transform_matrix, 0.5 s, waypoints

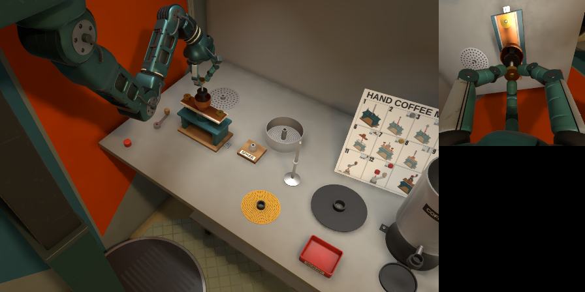R 508 91 1015, 0 0 -100, -82 58 0, 20, tips 0 -18 152, 16 9 152, -16 9 152. Base. Camera -157 -611 1774, 48 45 -75, 67 -74 -2
matrix: -0.577 -0.817 0.003 0.508 -0.817 0.577 -0.003 0.091 0.001 -0.004 -1.000 1.015; gripper: 0.020; thumb: 0.000 -0.018 0.152; index: 0.016 0.009 0.152; middle: -0.016 0.009 0.152
base: 0.000 0.000 0.000

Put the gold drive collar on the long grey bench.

matrix: -0.534 -0.846 0.002 0.434 -0.846 0.534 -0.003 0.125 0.002 -0.003 -1.000 1.018; gripper: 0.005; thumb: 0.000 -0.011 0.148; index: 0.005 0.003 0.147; middle: -0.005 0.003 0.147
